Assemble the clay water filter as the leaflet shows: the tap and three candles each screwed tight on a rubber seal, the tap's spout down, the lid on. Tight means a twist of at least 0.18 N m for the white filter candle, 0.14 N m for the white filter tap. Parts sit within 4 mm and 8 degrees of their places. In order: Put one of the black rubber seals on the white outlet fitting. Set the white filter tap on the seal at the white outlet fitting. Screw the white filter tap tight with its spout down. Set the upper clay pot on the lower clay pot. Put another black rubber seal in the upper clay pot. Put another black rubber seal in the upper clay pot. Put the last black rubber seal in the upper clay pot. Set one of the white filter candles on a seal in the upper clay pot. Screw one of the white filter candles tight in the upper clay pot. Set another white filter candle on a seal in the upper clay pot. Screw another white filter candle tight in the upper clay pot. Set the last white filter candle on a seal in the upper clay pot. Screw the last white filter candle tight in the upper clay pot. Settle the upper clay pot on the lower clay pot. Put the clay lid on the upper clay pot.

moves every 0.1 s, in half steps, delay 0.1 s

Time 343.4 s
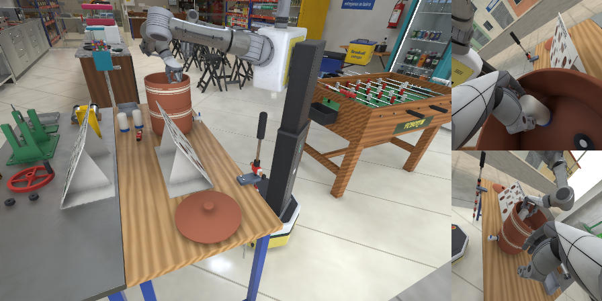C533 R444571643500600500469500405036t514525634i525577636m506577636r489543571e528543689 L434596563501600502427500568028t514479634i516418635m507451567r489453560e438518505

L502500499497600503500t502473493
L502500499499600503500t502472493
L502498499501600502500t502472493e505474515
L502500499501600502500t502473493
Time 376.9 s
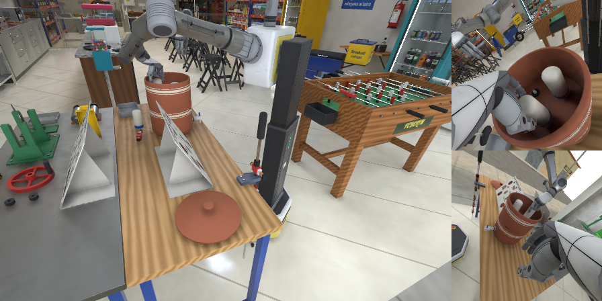C533 R433571660500600500470500405036t514525634i525577636m506577636r489543571e515543705 L410593565499600500446500416028t513481634i517421635m507452568r489453560e444511485

L504502499t502472494
L504498499t502472494
L503494503t502472494
L504492505t502473494
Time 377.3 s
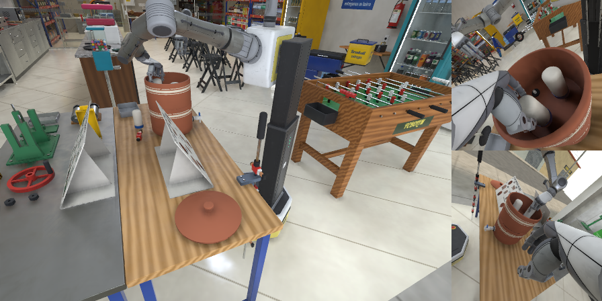C533 R432571660500600500469500405036t514525634i525577636m506577636r489543571e516543705 L410593565500600500446500416028t513481634i517420635m507452568r489453560e444511485

L504496505t502473494
L506500504t502473494
L505504502t502473494
L503506501t502473494
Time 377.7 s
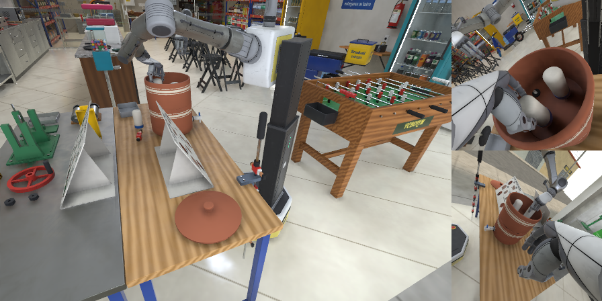C533 R433571660500600500469500405036t514525634i525577636m506577636r489543571e516543706 L410593566500600499446499416028t513481634i517420635m507452568r489453560e444510486

L503506501t502473494
L504504501t502473494
L504504501t502473494
L503502501t502473493
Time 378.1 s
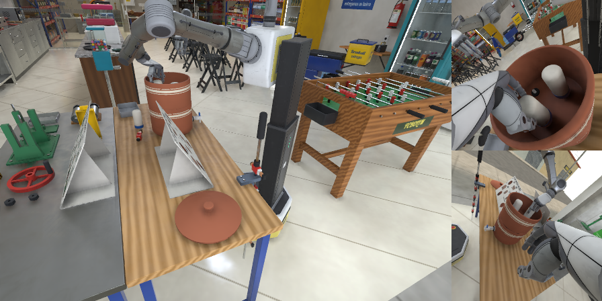C533 R432571660500600500469500405036t514525634i525577636m506577636r489543571e516543706 L410595566500600500446500416028t513481634i517420635m507452568r489453560e443511486

Lt502473493
Lt502473493
Lt502473494
Lt502473494
L504502501500512500500t502473494
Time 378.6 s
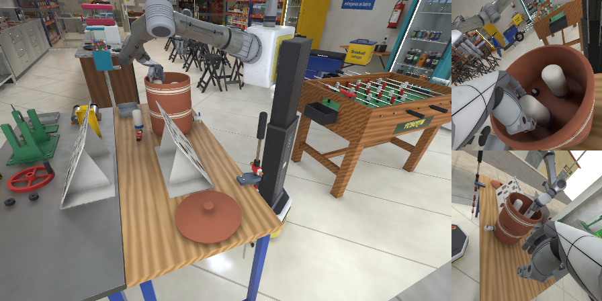C533 R433571660500600500470500405036t514525634i525577636m506577636r489543571e516543705 L410595566500600500446500416028t513481634i517420635m507452568r489453560e443511486

L504502499500534500500t502473494
L502502499498560501500t502473494e463502556
L503502501498584501500t502473494
L503502501498600501500t502473494
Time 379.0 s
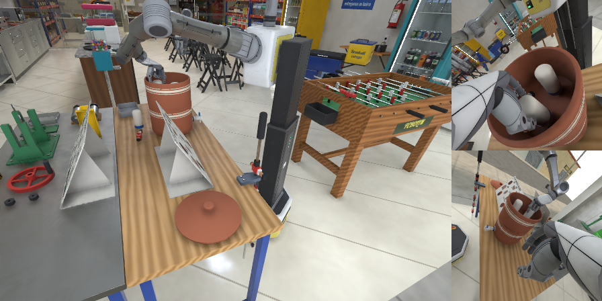C533 R433571660500600500469500405036t514525634i525577636m506577636r489543571e516543706 L410595566499600500422500438028t513481634i517420635m507452568r489453560e440512491

L502502499498604501500t502473494
L503502501498604501500t502473494e463500592
L503502501498606501500t502473494
L501502502496606501500t502473494
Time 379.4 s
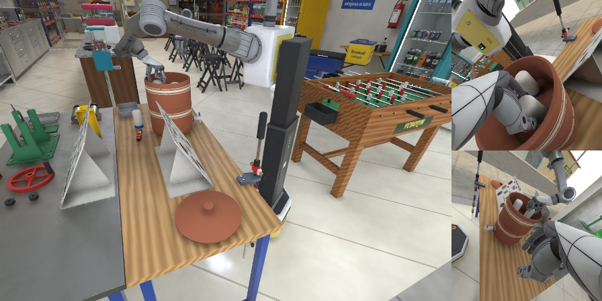C533 R433571660500600500469500405036t514525634i525577636m506577636r489543571e516543706 L410595566500600502401499510028t513480634i517420635m507452568r489453560e432512507

L501502502496604501500t502473494e485488569
L501502502496604501500t502473494
L501502502499604503500t502473494
L501502502499606503500t502473494e501478532
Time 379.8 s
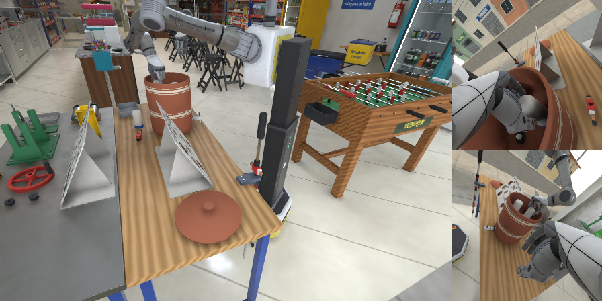C533 R433571660500600500470500405036t514525634i525577636m506577636r489543571e516543705 L410595566500600501437499577028t514480634i517420635m507452568r489453560e429509519

L501502502498606501500t502474494
L501502504498604501500t502473494
L501502504499604503500t502473494e511474494
L501502504501604502500t502474494
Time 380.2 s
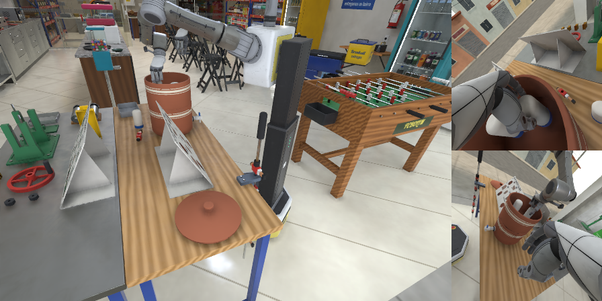C533 R433571660500600500470500405036t514525634i525577636m506577636r489543571e516543705 L409595566501600501510499600028t514480634i517420635m507452568r489453560e431503521

L501502504500604500500t502474494
L501502504500604500500t502474494e522486449
L503502503501606502500t502474494
L503502503501606502500t502474494
